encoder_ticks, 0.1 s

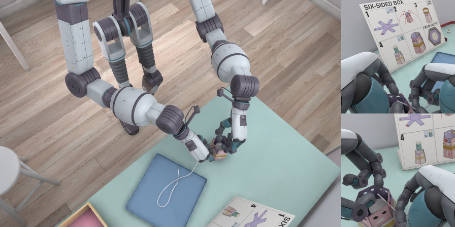R joints 21 16 -19 102 20 -62 54, 687 -68 854, 11 57 -81, 95 -30 -8, 0, tips 24 50 133, 29 64 135, 9 56 79. L joints 33 13 -26 95 36 -66 20, 706 -31 903, -7 -44 -90, -96 27 -6, 6, tips 24 -40 133, 26 -77 135, 8 -54 93. Torso joints 561. Base. Camera 880 -490 1932, -34 32 -88, 60 80 6
2289,2230,1828,3205,2276,1341,2660,0,24,50,133,29,64,135,9,56,79,2424,2194,1756,3123,2458,1302,2275,6,24,-40,133,26,-77,135,8,-54,93,561,0,0,2048

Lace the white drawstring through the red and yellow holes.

2289,2230,1828,3205,2276,1341,2660,0,26,59,128,30,56,130,9,56,79,2419,2190,1752,3115,2453,1314,2271,5,24,-40,133,26,-77,135,9,-54,94,561,0,0,2048
